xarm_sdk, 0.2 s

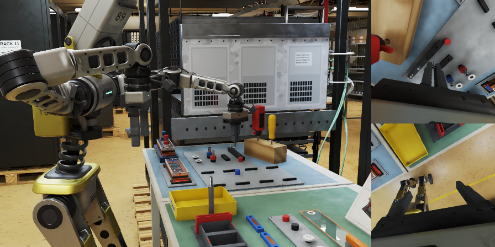R 273 -297 231, 0 0 -100, 0 -100 0, 110. L 563 327 85, 0 1 -100, -74 -68 0, 8. Base. Camera 450 -1207 424, -6 98 -17, 100 6 -2
right.set_servo_cartesian([272.7, -297.1, 231.0, 180.0, 0.0, -0.1])
right.set_gripper_position(850)
left.set_servo_cartesian([563.5, 327.2, 85.2, -179.9, 0.4, -47.4])
left.set_gripper_position(60)
base.move(0.0, 0.0, 0.0)

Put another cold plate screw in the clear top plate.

right.set_servo_cartesian([272.5, -297.0, 230.5, 180.0, 0.0, -0.1])
left.set_servo_cartesian([540.6, 293.0, 85.2, -179.9, 0.4, -50.9])
left.set_gripper_position(0)
